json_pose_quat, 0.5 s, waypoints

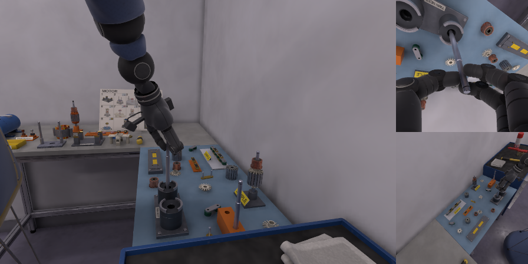R 589 -131 191, 41 28 -87, -17 96 23, 0, tips 0 -13 159, 15 10 161, -15 5 158. Base. Camera 372 -699 417, 46 84 -28, 88 -47 4
{"arm": {"position": [0.589, -0.131, 0.191], "rotation": [0.221, -0.056, 0.965, 0.133], "gripper": 0.000, "thumb": [0.000, -0.013, 0.159], "index": [0.015, 0.010, 0.161], "middle": [-0.015, 0.005, 0.158]}, "base": [0.000, 0.000, 0.000]}

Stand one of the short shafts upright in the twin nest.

{"arm": {"position": [0.588, -0.130, 0.175], "rotation": [0.215, -0.132, 0.955, 0.154], "gripper": 0.001, "thumb": [0.000, -0.009, 0.156], "index": [0.015, 0.004, 0.158], "middle": [-0.015, 0.006, 0.158]}}
